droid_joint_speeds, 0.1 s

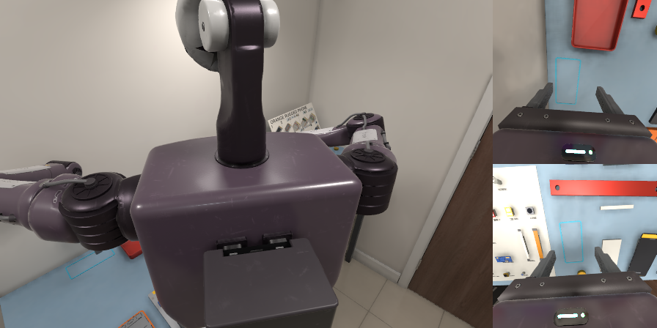R joints 86 36 -107 92 -70 -4 -73, 483 -167 91, 0 0 -100, 62 -78 0, 77. L joints 98 75 -123 89 -64 2 -129, 426 476 90, 0 0 -100, -80 -59 0, 85. Torso joints 847. Base. Camera -283 51 774, 85 -13 -51, -16 -99 -1

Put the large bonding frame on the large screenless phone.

[0.00, 0.00, 0.00, 0.00, 0.00, 0.00, 0.00, 0.30, 0.00, 0.00, 0.00, 0.00, 0.00, 0.00, 0.00, 0.23, 0.000, -0.005, 0.026, -0.02]
